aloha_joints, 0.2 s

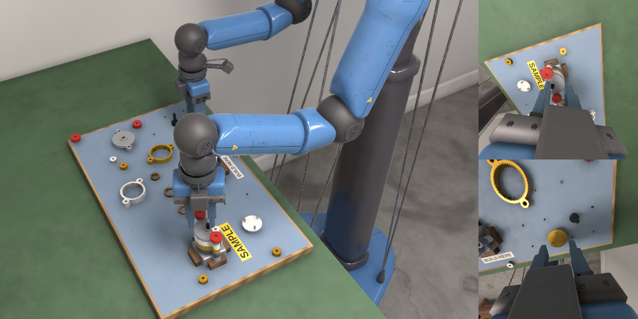R joints -9 -17 117 0 -100 12, 327 -179 73, 0 0 -100, -6 -100 0, 43. L joints -1 12 101 1 -112 65, 497 205 150, 0 -1 -100, 90 -44 0, 30. Torso joints 832. Base. Camera 779 864 1004, -35 -63 -70, -87 49 0
[-0.022, 0.202, 1.754, 0.010, -1.959, 1.138, 0.31, -0.151, -0.292, 2.038, -0.004, -1.749, 0.207, 0.45, 0.832, 0.000, 0.000, 0.000]

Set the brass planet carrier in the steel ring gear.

[0.067, 0.262, 1.655, 0.001, -1.916, 0.958, 0.31, -0.149, -0.293, 2.031, 0.001, -1.737, 0.206, 0.45, 0.832, 0.000, 0.000, 0.000]
